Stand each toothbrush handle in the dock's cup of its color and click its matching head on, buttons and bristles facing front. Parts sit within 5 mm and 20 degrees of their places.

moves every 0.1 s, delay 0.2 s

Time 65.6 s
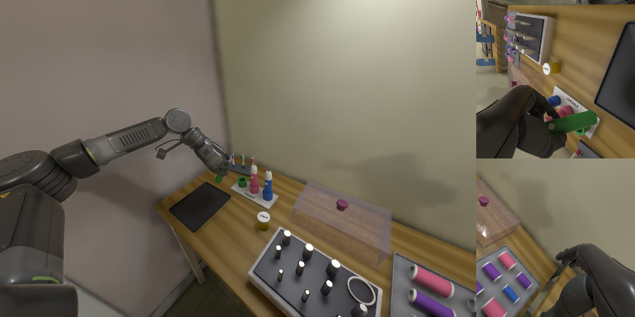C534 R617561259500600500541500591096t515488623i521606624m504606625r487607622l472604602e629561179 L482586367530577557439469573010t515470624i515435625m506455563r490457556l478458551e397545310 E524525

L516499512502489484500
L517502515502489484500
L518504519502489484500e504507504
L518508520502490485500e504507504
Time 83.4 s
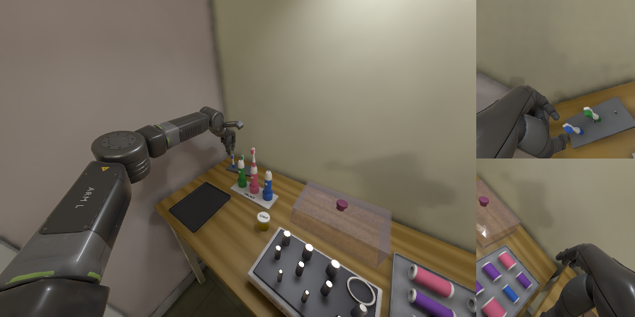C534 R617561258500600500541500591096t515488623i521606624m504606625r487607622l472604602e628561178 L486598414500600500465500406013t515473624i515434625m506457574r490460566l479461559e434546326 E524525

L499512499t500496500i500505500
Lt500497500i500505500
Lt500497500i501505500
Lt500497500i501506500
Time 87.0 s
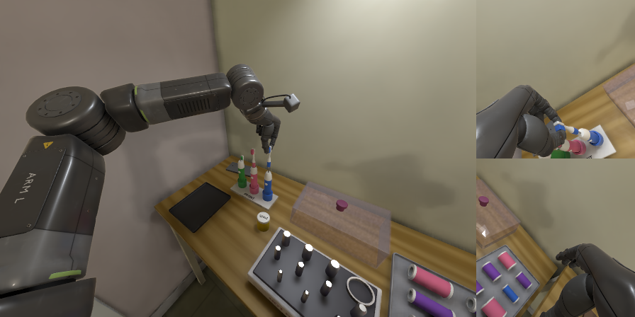C534 R617561259500600500541500591096t515488623i521606624m504606625r487607622l472604602e628561178 L521565361499600500440499420003t515467624i516443625m506455563r490457556l478458550e431521318 E524525

L498501500
L498504501
L498506501501500499500
L498506501t503482494
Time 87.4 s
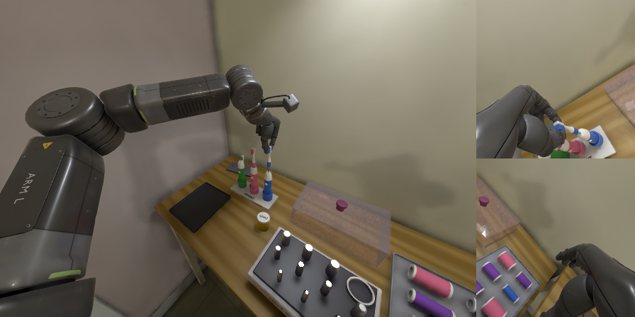C534 R617561259500600500541500591096t515488623i521606624m504606625r487607622l472604602e628561178 L521565361500600500440500420003t515467624i516443625m506455563r490457556l478458550e430522318 E524525

L498506500
L499506500
L499504499
hold
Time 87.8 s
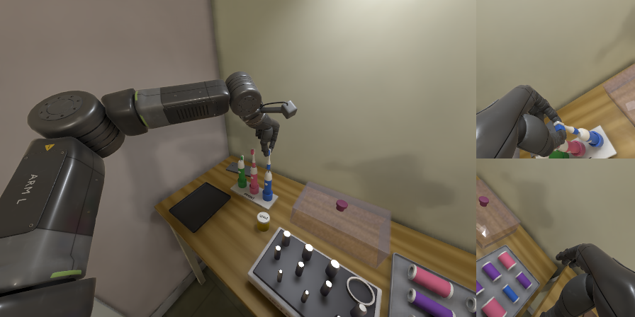C534 R617561259500600500541500591096t515488623i521606624m504606625r487607622l472604602e628561178 L521568362501600501440501420003t516467624i516443625m506455563r490457556l478458550e430523318 E524525

hold
hold
L499503500t503478492i504520492l500500501e501498499
L499506500t504468485i506530484
L499508499t505466484i506532483
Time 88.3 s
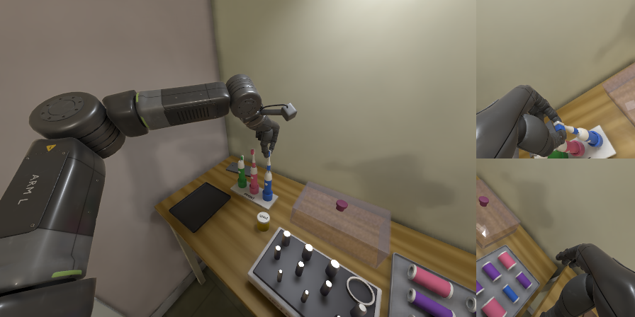C534 R617561259500600500541500591096t515488623i521606624m504606625r487607622l472604602e628561178 L521569362501600501440501420003t516467624i516443625m506455563r490457556l478458550e430523319 E524525

L498510499i504533481
L498511500t507467484
L498511500
L498512500499500501500
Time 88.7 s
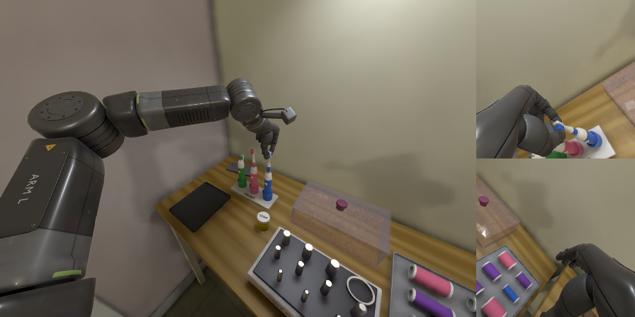C534 R617561259500600500541500591096t515488623i521606624m504606625r487607622l472604602e628561179 L521571362501600502440502420001t515466624i516443625m506455563r490457556l478458551e430523319 E524525

L498512500
L498511501
hold
L498505500
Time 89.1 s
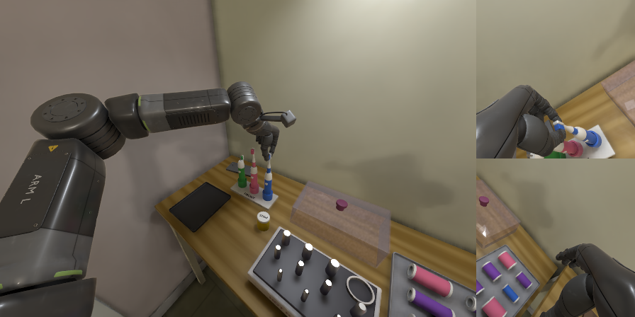C534 R617561259500600500541500591096t515488623i521606624m504606625r487607622l472604602e628561179 L521572362501600502440502420001t515465623i516443625m506455563r490457556l478458551e430524319 E524525

L498500500
L499496500
L499494500
hold
hold
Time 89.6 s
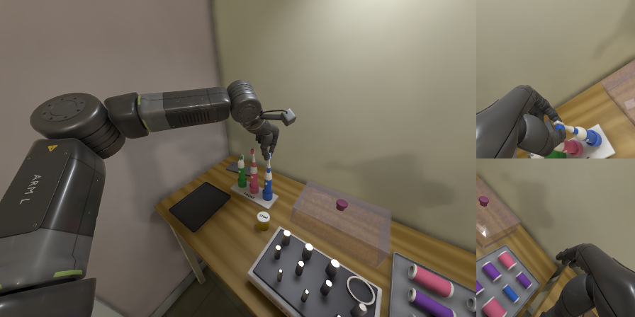C534 R617561258500600500541500591096t515488623i521606624m504606625r487607622l472604602e628561178 L521571361500600501440500420001t516466624i516443625m506455563r490457556l478458551e430524319 E524525

L498497499
hold
hold
L499502500t505471487i506529486
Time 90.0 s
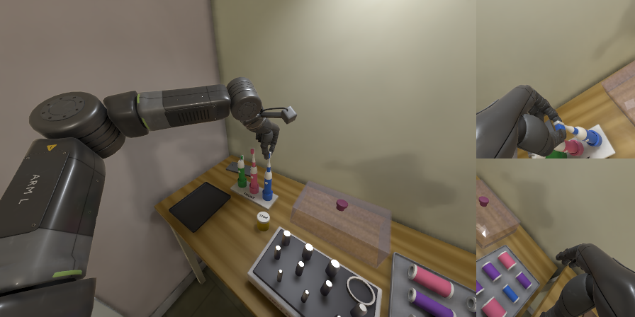C534 R617561258500600500541500591096t515488623i521606624m504606625r487607622l472604602e628561178 L521570361500600501440501420001t516466624i516443625m506455563r490457556l478458551e430523319 E524525

L499504499t502487496i502513496
L499504499t500501500i501500500
Lt499501500i500499500
Lt499502499i500499499
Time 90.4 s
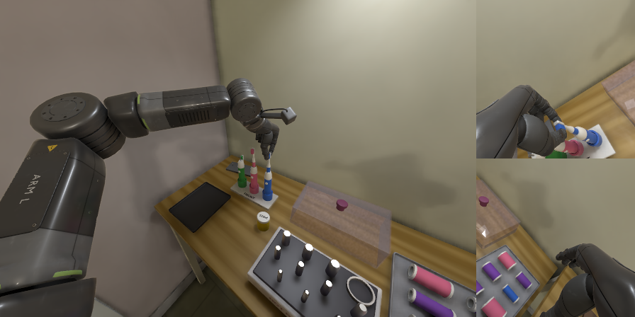C534 R617561258500600500541500591096t515488623i521606624m504606625r487607622l472604602e628561178 L521571361500600501440501420002t517466624i516442626m506455563r490457556l478458551e430524319 E524525

Li499498499
Lt500504500i500495500m500500501
L499497500t499506501i499492500m500500502r500500503l500500503
L497481503t499504501i499494500m500501507r500502506l501502505e500492496
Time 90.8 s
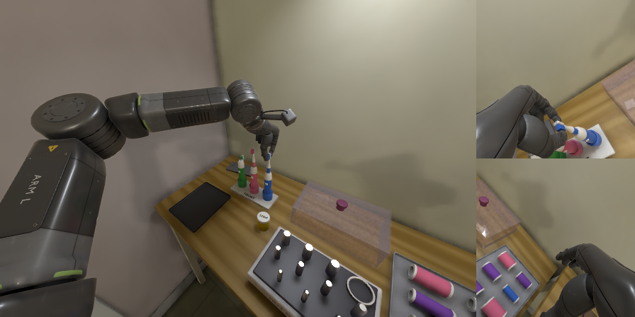C534 R617561258500600500541500591096t515488623i521606624m504606625r487607622l472604602e628561178 L521572361500600501440501420006t516469623i516440625m506455563r490457556l478458551e430524319 E524525

L495461508500501500500i499497500m500501505r500501504l501503504e502487494
L488463523500502500500m500501507r500502505l501502504e502493497
L480482539500502500500t500499500m500500505r500501504l500500502
L474497551500502500500m500500505r500502503l500500502
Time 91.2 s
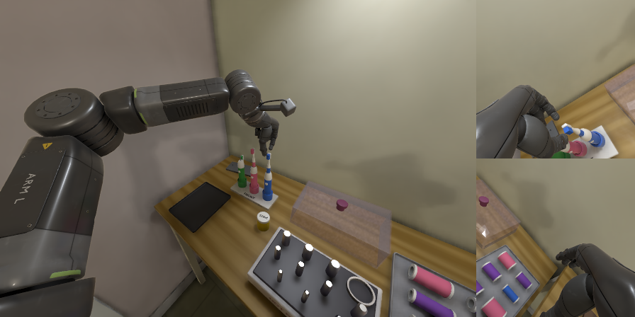C534 R617561258500600500541500591096t515488623i521606624m504606625r487607622l472604602e628561178 L520564363500600501439501421014t515474624i515433625m506456568r490458561l478460555e430521317 E524525

L473500554500503500500r500500502l500500502
L474499553500503500500r500500502
L475499551500502500500
L475505550501502500500l501500501
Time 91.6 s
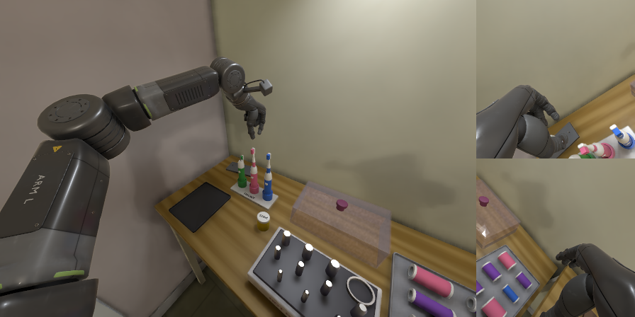C534 R617561259500600500541500591096t515488623i521606624m504606625r487607622l472604602e628561178 L511560382500600500436500423013t515473624i515433625m507457573r490460565l478461558e432525320 E524525

L476515549501503500500
L480530540501503500500
L485543529500503500500
L491552516501502500500e502526507
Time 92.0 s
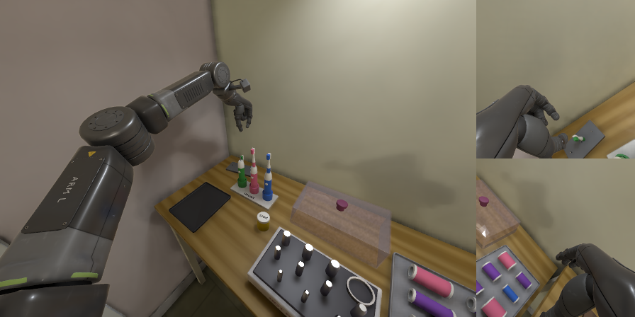C534 R617561258500600500541500591096t515488623i521606624m504606625r487607622l472604602e628561178 L501564405500600500433500426013t515473624i515433625m507457574r490460566l479461560e445535325 E524525

L495554506501502500500e490523504
L497550500
L499542499
L499525499
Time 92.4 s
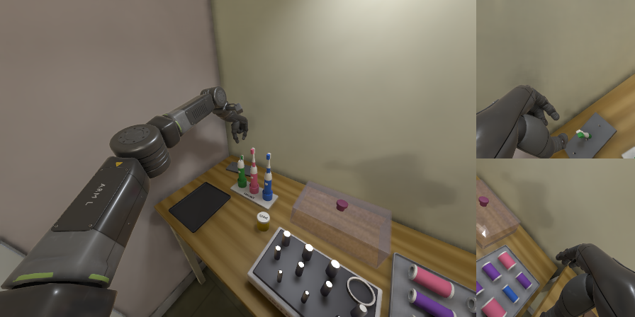C534 R617561258500600500541500591096t515488623i521606624m504606625r487607622l472604602e628561178 L498583411500600500431500428013t515473624i515433625m507457574r490460566l479461560e444543327 E524525

L499510499500501500500
hold
hold
hold
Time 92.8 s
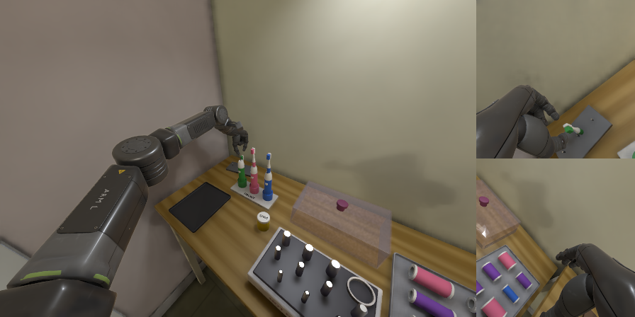C534 R617561258500600500541500591096t515488623i521606624m504606625r487607622l472604602e628561178 L498595411500600500430500429013t515473624i515433625m507457574r490460566l479461560e442549327 E524525

hold
L500508500
L501517500t500498500i500503500
L501522499t499495500i500505500
L500518499i500505500
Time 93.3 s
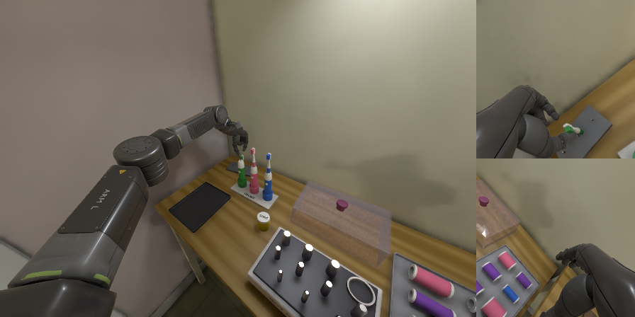C534 R617561258500600500541500591096t515488623i521606624m504606625r487607622l472604602e628561178 L498596411500600500430500429013t515473624i515433625m507457574r490460566l479461560e442549328 E524525

L499510499t500496500i501506500
Lt500496500i500505500
Lt500496500i500506500
Lt500499500i500502500
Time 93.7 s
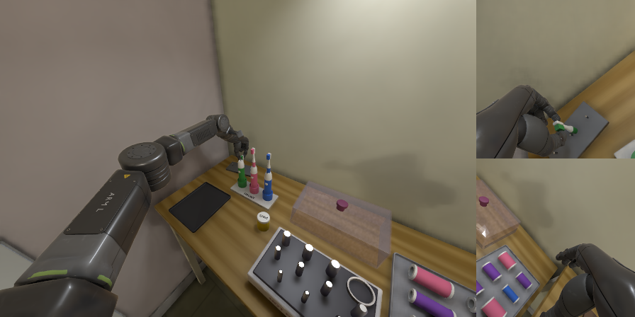C534 R617561258500600500541500591096t515488623i521606624m504606625r487607622l472604602e628561178 L498604411500600500430500429005t515468624i515438626m507457574r490460566l479461560e442553328 E524525

Lt501493498i501508497m500500499r500500499l500500499
Lt502486495i503515494m500500497r500500497l500500497
Lt502481493i503518492
Li503517493m500500497r500500497
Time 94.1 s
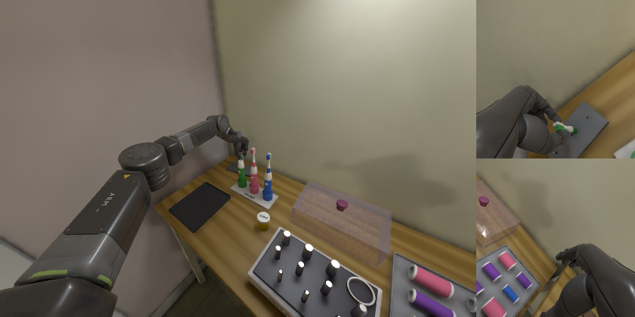C534 R617561258500600500541500591096t515488623i521606624m504606625r487607622l472604602e628561178 L498604411500600500430500429003t515467625i516442626m507457574r490460566l479461559e442553328 E524525

L499499499t502481493i503518493m500500497r500500497l501499498
Lm500500497l501499498
L499497499m500500497r500500497l501499498
L499484499t502482494m500500497r500500497l500500498
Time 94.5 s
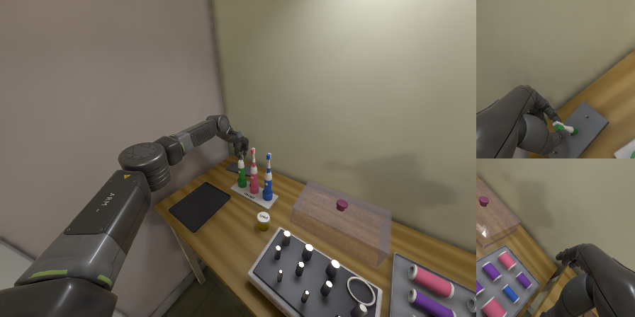C534 R617561258500600500541500591096t515488623i521606624m504606625r487607622l472604602e628561178 L498604411500600500430500429001t515466624i516442625m507456570r490460562l479461556e442553328 E524525

L499468500
L499454500500498499500m500500497r500499497l500500498e505477497
L499447498500497500500
L499443498500496500500
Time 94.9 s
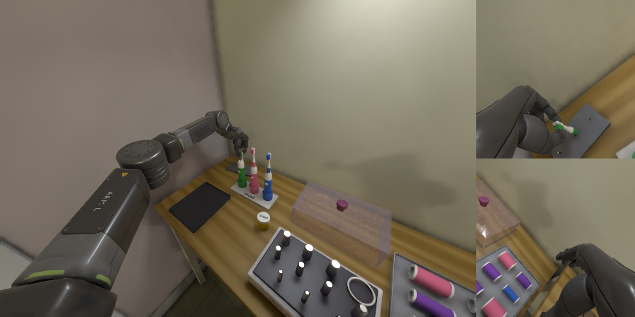C534 R617561258500600500541500591096t515488623i521606624m504606625r487607622l472604602e628561178 L498598411500600500430500429001t515466624i516442625m507456567r490460559l479460554e442551327 E524525

L500443496500496500500m500499498r500499498l500499499
L499448488500496500500
L498453478501496500500e479471491
L495466466501495500500r499498499l500499499
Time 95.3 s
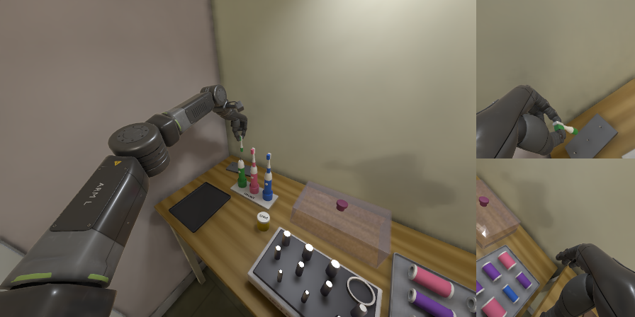C534 R617561258500600500541500591096t515488623i521606624m504606625r487607622l472604602e628561178 L498575411500600500434500425002t515466624i516442625m507456564r490459557l479459552e446540326 E524525

L495480456500495500500
L496493452499496500500
L497497452500497500500e462490485
L497505461500498500500e471494488
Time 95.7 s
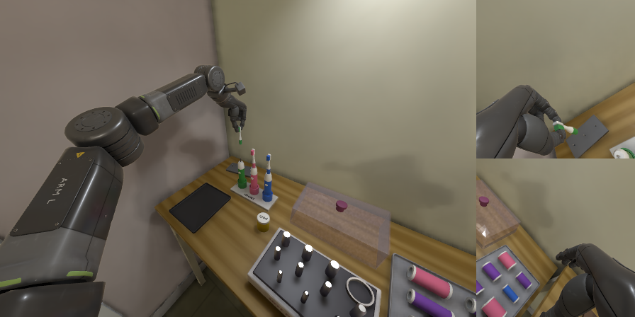C534 R617561259500600500541500591096t515488623i521606624m504606625r487607622l472604602e628561178 L498562399500600501439501421002t515466624i516442625m507455563r490457556l478458551e432530322 E524525

L498511472499498500500
L499509484
L499505493
hold
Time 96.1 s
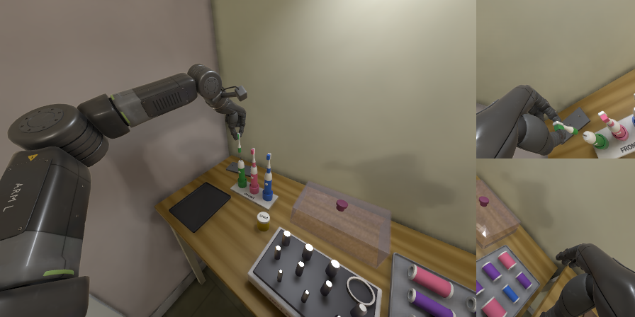C534 R617561259500600500541500591096t515488623i521606624m504606625r487607622l472604602e628561178 L497564382500600501442501418002t515466624i516442625m507455563r490457555l478458551e418528317 E524525

hold
L500501500500500499500
L500503500
L500505499
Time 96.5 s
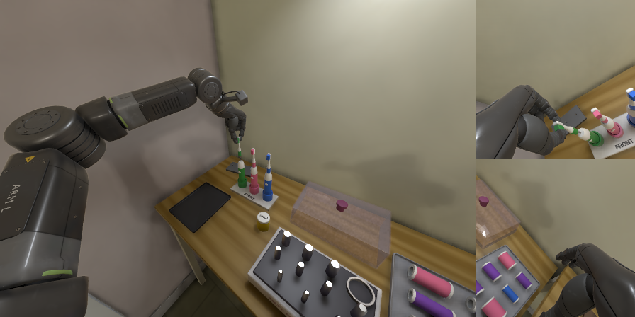C534 R617561259500600500541500591096t515488623i521606624m504606625r487607622l472604602e628561178 L497565381500600501442500418002t515466624i516442625m507455563r490457555l478458551e418528317 E524525

L500506499501500500500
L499507499
L499506500
L499503500
